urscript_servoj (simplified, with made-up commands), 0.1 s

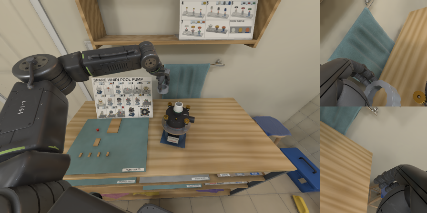R joints 27 104 -4 120 96 -72 30, 419 -385 383, 0 0 -100, 100 0 0, 81, tips 13 -10 103, 18 89 104, 3 90 105, -11 90 102, -24 88 86. L joints 111 44 -101 98 80 -64 46, 591 157 322, 0 0 -100, -98 21 0, 52, tips 14 -7 105, 20 -71 105, 5 -72 105, -8 -36 47, -18 -35 43. Torso joints 719. Base. Head 18 42. Camera 133 25 616, 71 23 -67, 31 -95 0
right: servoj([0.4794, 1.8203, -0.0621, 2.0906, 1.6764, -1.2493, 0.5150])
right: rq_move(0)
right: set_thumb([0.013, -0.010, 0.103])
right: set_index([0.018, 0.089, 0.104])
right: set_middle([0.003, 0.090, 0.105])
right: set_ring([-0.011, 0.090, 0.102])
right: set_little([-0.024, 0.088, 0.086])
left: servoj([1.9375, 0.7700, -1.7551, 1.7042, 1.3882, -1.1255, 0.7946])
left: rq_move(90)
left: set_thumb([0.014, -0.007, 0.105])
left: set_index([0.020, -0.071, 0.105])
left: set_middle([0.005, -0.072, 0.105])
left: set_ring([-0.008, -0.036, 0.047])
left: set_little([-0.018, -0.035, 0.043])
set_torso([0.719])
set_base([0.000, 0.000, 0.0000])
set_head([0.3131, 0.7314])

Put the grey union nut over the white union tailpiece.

left: servoj([1.9744, 0.6534, -1.7405, 1.8003, 1.3514, -1.1976, 1.0289])
left: rq_move(136)
left: set_thumb([0.014, -0.023, 0.104])
left: set_index([0.019, -0.063, 0.105])
left: set_middle([0.005, -0.064, 0.104])
left: set_ring([-0.009, -0.036, 0.047])
